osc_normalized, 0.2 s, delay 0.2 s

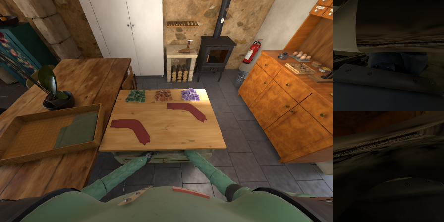R 600 45 607, 30 95 -9, -95 30 -1, 110. L 611 70 584, 82 -47 -34, 56 79 24, 8. Base. Head 0 50. Camera 135 1 1609, 64 0 -77, 0 -100 0

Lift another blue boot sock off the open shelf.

[0.000, 0.000, 0.000, 0.000, 0.000, 0.000, -1.00, -0.023, 0.016, 0.012, 0.000, 0.000, 0.000, 0.83, 0.000, 0.000, 0.000, 0.000, 0.000]
